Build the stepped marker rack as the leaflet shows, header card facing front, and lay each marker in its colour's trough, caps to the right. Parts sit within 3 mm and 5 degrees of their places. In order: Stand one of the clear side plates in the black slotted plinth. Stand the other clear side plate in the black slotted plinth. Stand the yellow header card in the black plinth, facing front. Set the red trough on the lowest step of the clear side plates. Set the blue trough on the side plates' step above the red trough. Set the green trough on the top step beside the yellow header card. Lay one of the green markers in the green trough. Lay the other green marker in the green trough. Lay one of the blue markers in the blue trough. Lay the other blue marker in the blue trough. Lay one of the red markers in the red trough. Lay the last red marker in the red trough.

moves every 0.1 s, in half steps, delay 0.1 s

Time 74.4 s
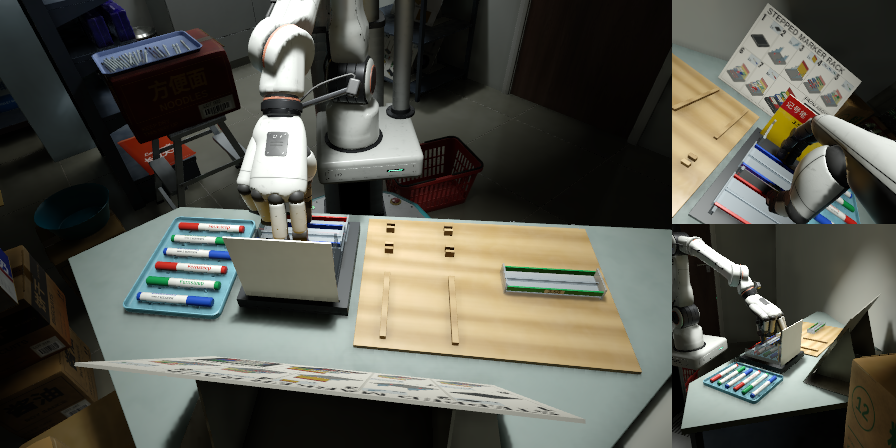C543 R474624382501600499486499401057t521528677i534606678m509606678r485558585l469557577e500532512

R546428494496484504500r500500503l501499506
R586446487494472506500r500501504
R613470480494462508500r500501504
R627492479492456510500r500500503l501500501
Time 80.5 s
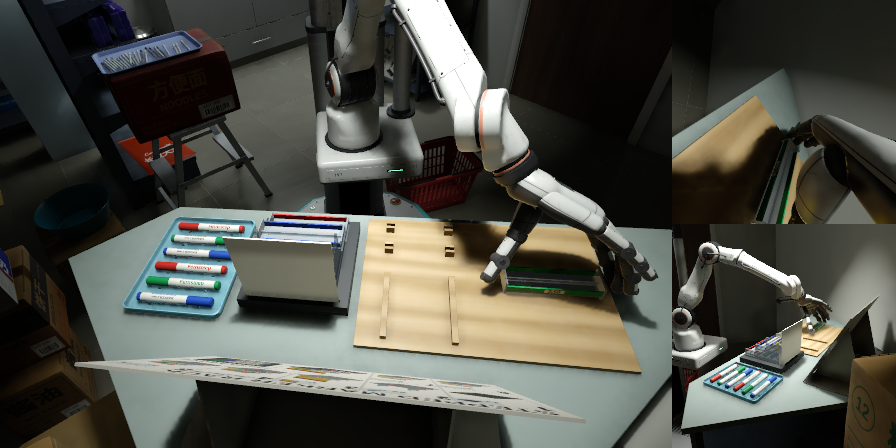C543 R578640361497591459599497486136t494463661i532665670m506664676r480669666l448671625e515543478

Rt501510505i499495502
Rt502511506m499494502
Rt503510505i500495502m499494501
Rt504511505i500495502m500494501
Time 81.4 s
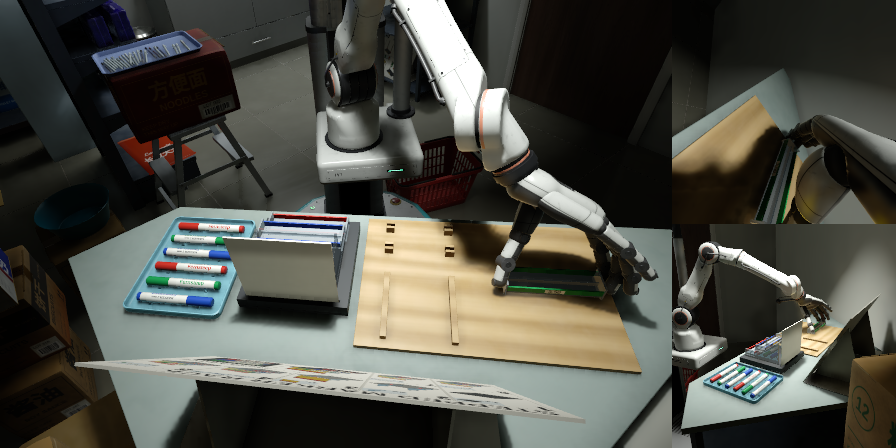C543 R578640361497591459599497486136t498482670i531656673m505652678r480669666l448671625e515543478

hold
Rt501511503
R496494502t503511504m500494501
R490464502
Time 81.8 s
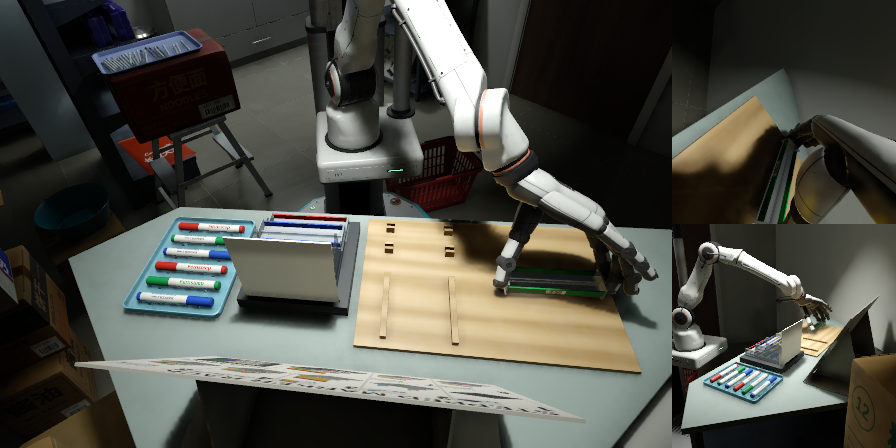C543 R578640361497591459599497486136t496483670i531656674m505652678r480669666l448671625e515543478

R474432503
R434424506500502500500
R396438510500504500500
R378446510502504498500
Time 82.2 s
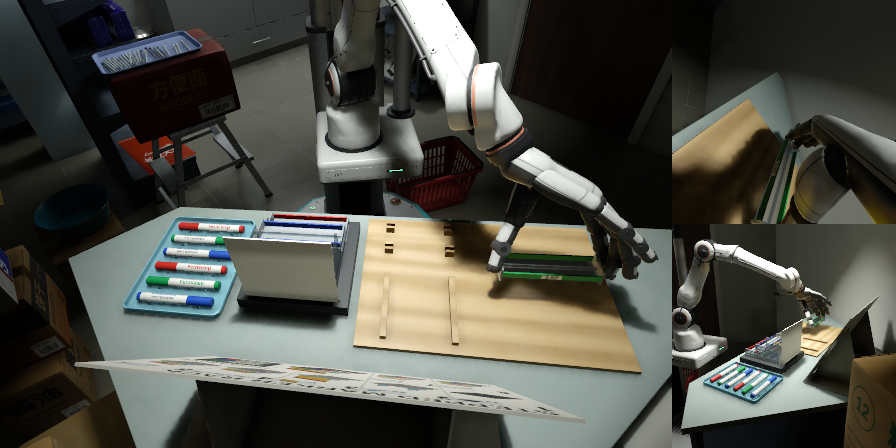C543 R571629362497591459599497485136t498483671i532656674m505652678r480669666l448671625e512540483

R374448513502506500500
R374450513
R372450513502504502500
R368456513502504502500
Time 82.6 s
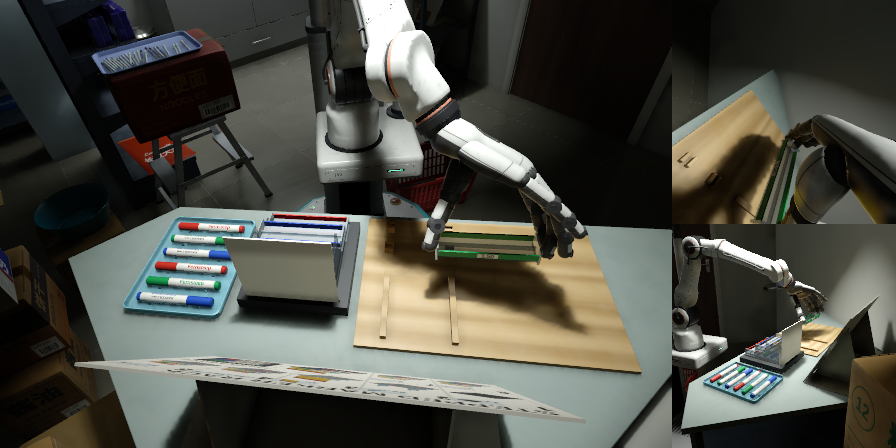C543 R545617365497591458598496483136t498483671i532656674m505652678r480669666l448671625e504536493

R368466513502504502500
R364478515
R366490515
R362498515
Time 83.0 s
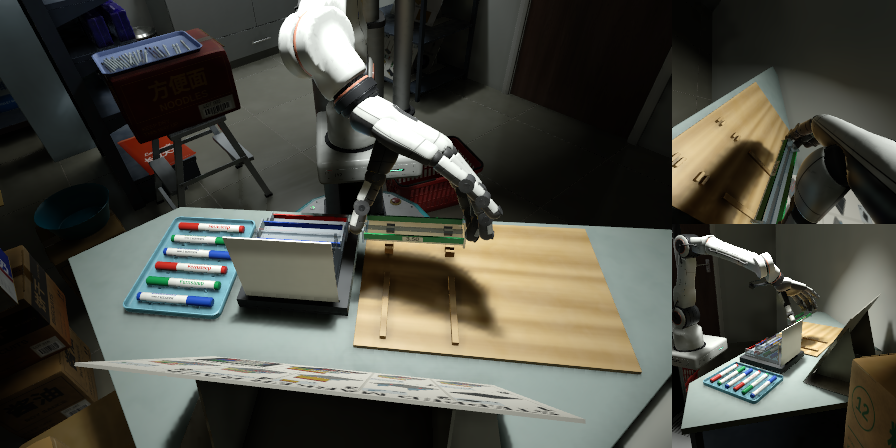C543 R516610368496591458598495481136t498483671i532656674m505652678r480669666l448671625e498535497

R365504517
R371506517
R386508514
R408512509
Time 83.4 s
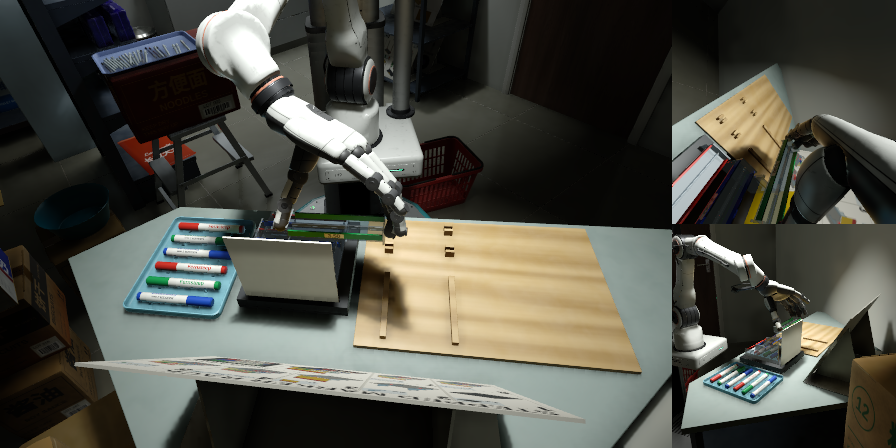C543 R488610371496591458598495481136t498483671i532656674m505652678r480669666l448671625e492536495

R434514506
R464510503
R486502503502502502500
R496500502
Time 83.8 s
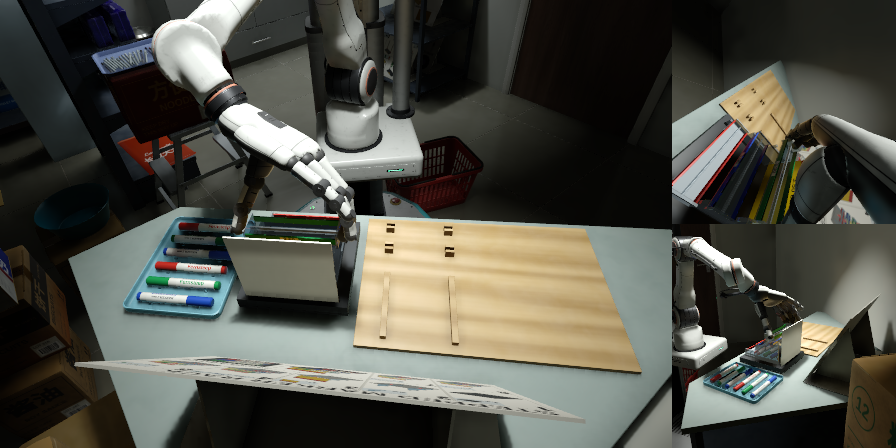C543 R473612373496591459598496481136t498483671i532656674m505652678r480669666l448671625e488537492

hold
R500498502500502502500
R500498502
hold
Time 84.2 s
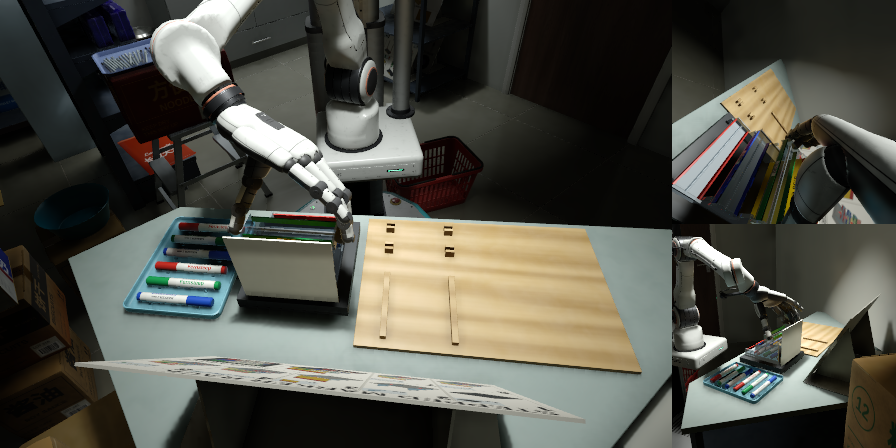C543 R472613373495591460598497480136t498483671i532656674m505652678r480669666l448671625e488537492

hold
hold
R502498502
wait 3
R500500500502498500500
R498502496504496500500
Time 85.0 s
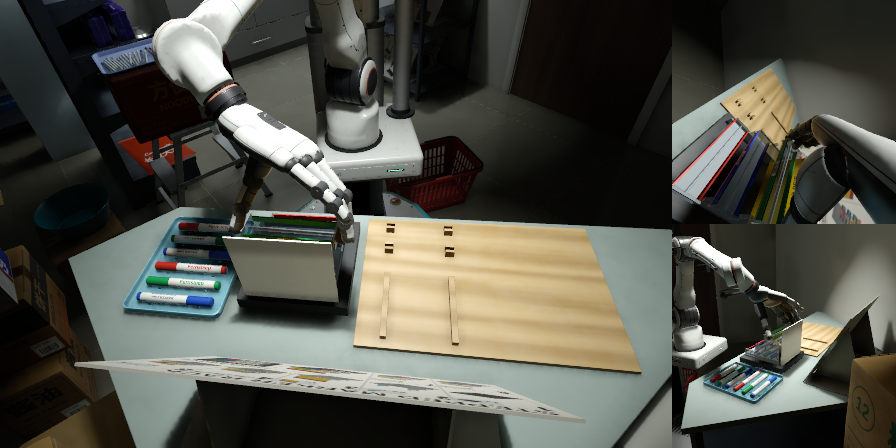C543 R472613373494591460598497479136t498483671i532656674m505652678r480669666l448671625e488537492

R496506492506494500500
R496506492506494500500
R498508494506496500500
R500506498506498500500
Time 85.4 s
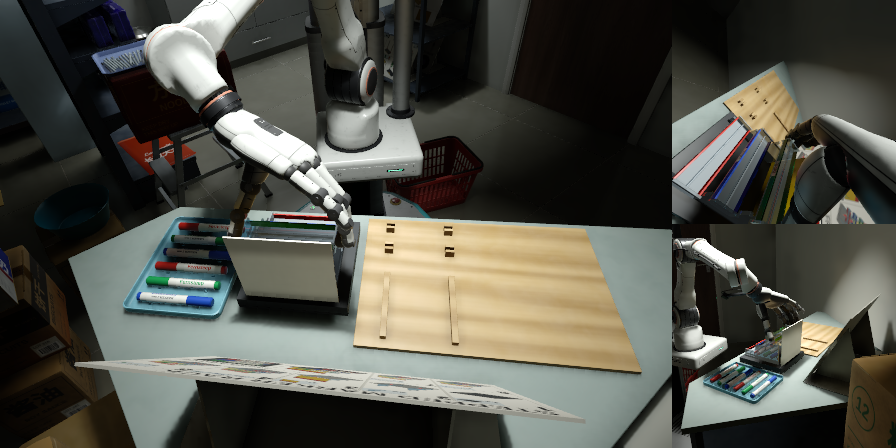C543 R472614371496593463599498483136t498483671i532656674m505652678r480669666l448671625e486539487

R500504498
R500500496
R500502498494502500500
R500506504490502500500
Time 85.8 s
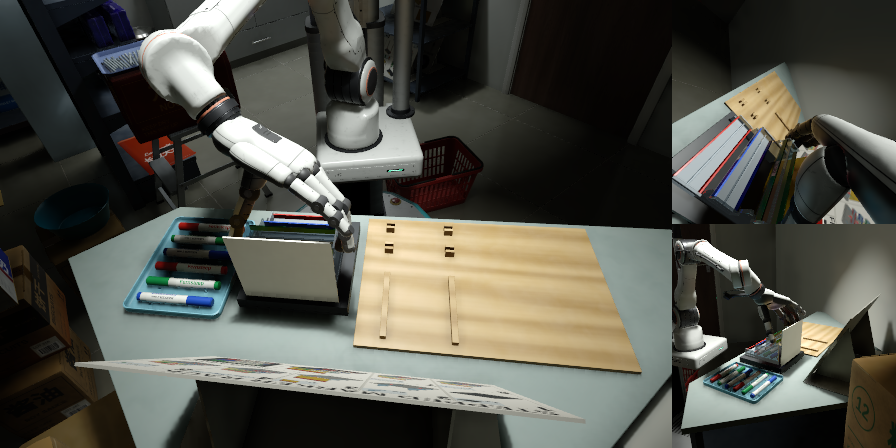C543 R471616370496594466599498484136t498483671i532656674m505652678r480669666l448671625e485540484

R498504506492500498500
R498502504496500494500
R500502502
R504500502
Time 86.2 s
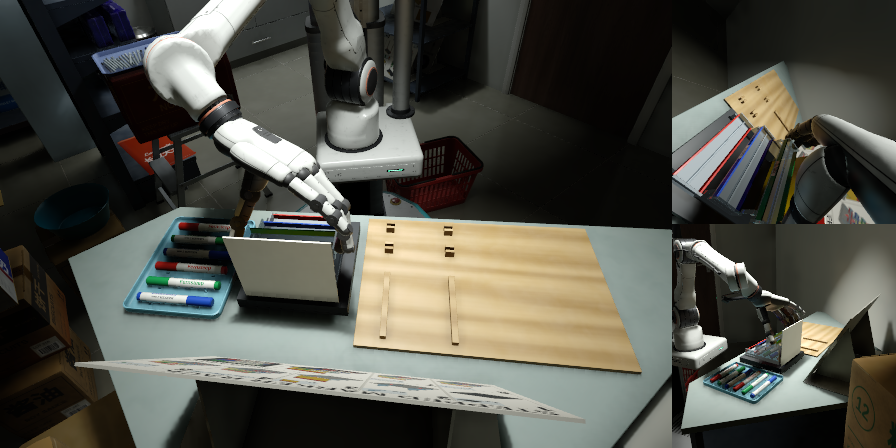C543 R471617370498592461599495483136t498483671i532656674m506652678r480669666l448671625e485539487

R506500502
R504504504500500504500
R502506504500500506500
R502504504
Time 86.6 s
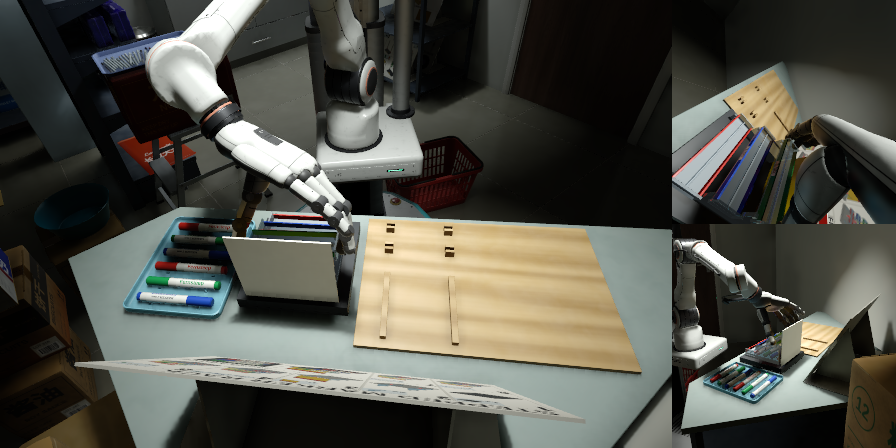C543 R472618370497592461599496483136t498483671i532656674m506652678r480669666l448671625e485539487

R500502502500500502500
R500500502
hold
hold
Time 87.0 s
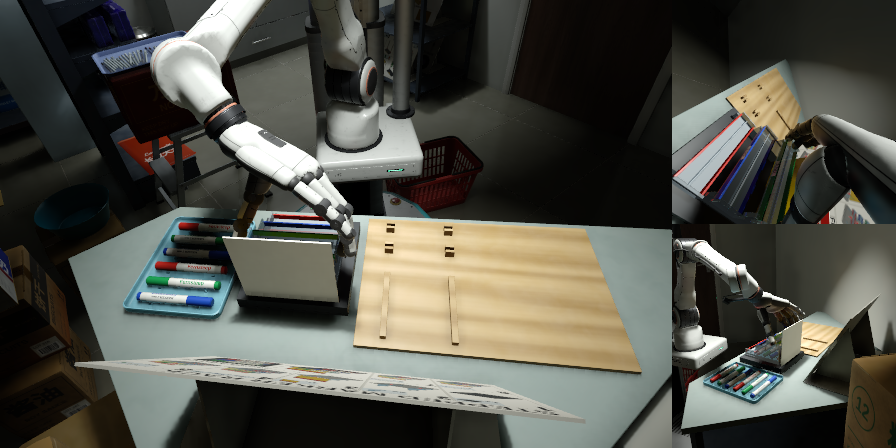C543 R472618371496592461599498483136t497483670i531656674m505652678r480669666l448671625e486539487

Rt501507502i500497501m500496500
Rt500502500i500499500m500499500
Rt500499500i500501500m500501500r500501499l500501499
Rt500498499i500502499m500501499r500502499l499502498
Rt500498499i500502499m500502499r500503498l499502497
Rt501498498i500502498m500503498r500503498l499503497
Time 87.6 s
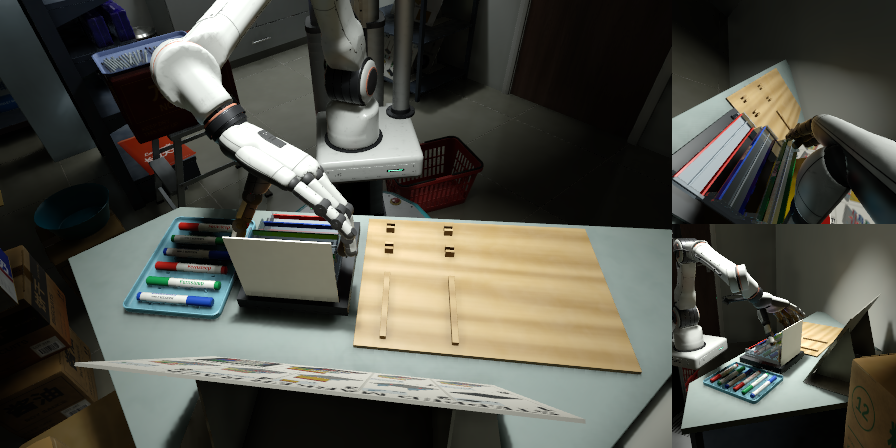C543 R472619371496592461599498483136t497481669i531658673m505654677r480670665l448673624e486539487

Rt506493497i500507496m500508495r501502497l502503496
Rt513488496i499509493m500507494r501505494l505504495
Rt517484494i499512490m500511491r502504494l506503496
Rt512484492i499512488m500514488r501506492l504504494
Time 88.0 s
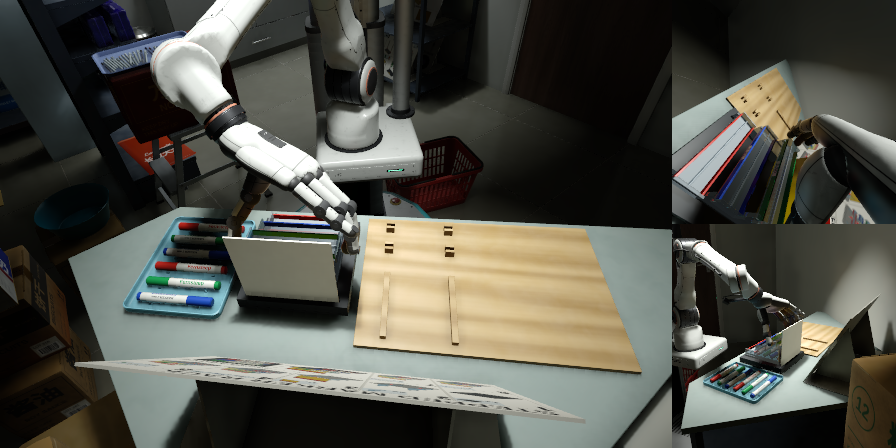C543 R472619371496592461599498483136t506472666i531665667m505661672r481674660l452674622e486539487

R500486502t507484489i499517483m500518485r501508489l502504494
R500446502t506484486i499514486m501515484r500510486l501504495
R500438502t506490490i500507492m501508490r500509489
R500466502t504494494i500503496m500507492r500504494
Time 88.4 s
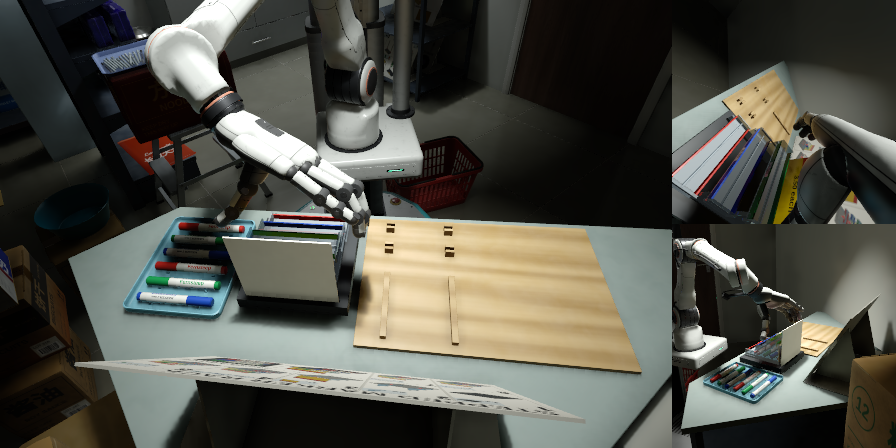C543 R472611371496592461599498484136t518450652i530683649m506680654r482684647l456677619e486539488

hold
Rl500501498
hold
hold
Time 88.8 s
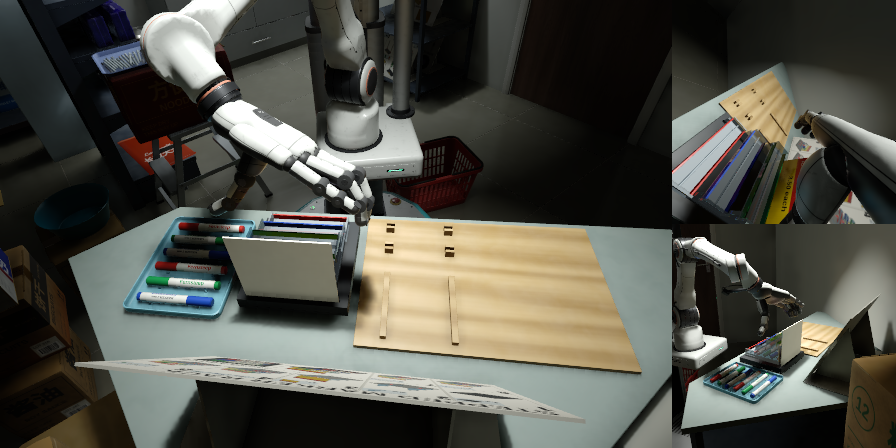C543 R472610371496592461599498483136t521447649i530684647m505685648r482686643l456678617e486539488

R500490502
R500482502
R500484504
hold
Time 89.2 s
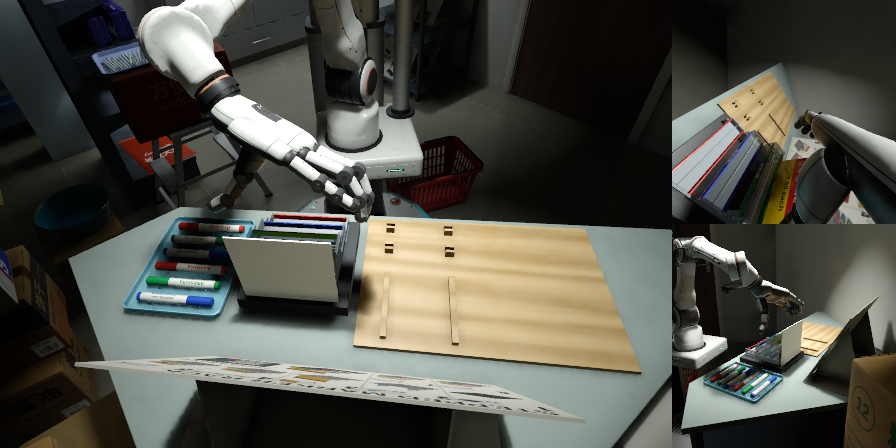C543 R472608371495592461599498483136t521447649i530685647m505685648r482686643l456677619e486539488

R500498502
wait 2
Rt501502503i499497505m500492504r500499501
Rt501511512i496490513m500455512r500475512l500496505
Rt500523519i493477522m501405495r500413509l504449530
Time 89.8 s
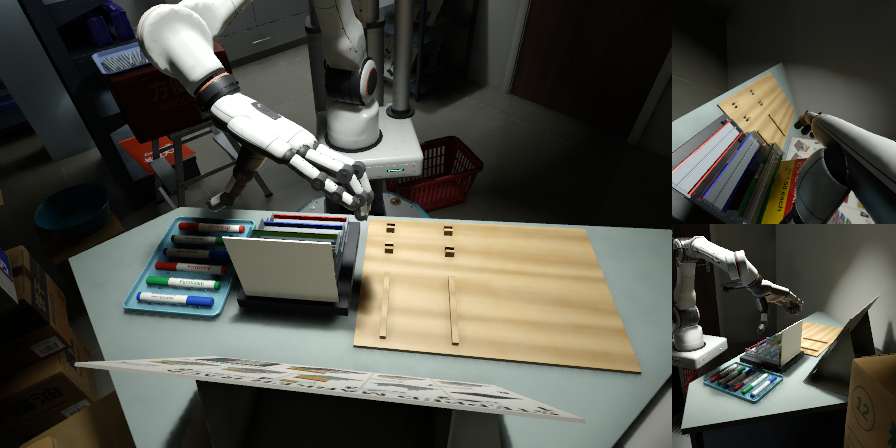C543 R472607371496592461599498483136t521448651i529683650m505681651r482685644l456677619e486538488

Rt498530521i493467524m503393460r502381470l511396513
Rt498526515i495475516m503426448r503405445l513388465
Rt501516508i498486507r504457443l509432437
Ri500494502m501493487r501491473l503481453
